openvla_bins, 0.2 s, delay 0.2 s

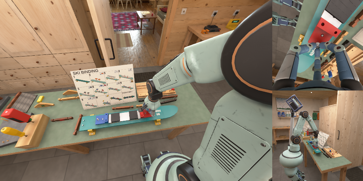R 94 133 628, 0 62 78, -15 -78 61, 10, tips 0 -13 145, 12 7 144, -11 5 145. Base. Head -9 52. Camera 678, 0 -62 -78

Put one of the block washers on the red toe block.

128 130 131 128 128 128 0 128 128 128 128 128 128 128 128 128 128 128 128 128 128
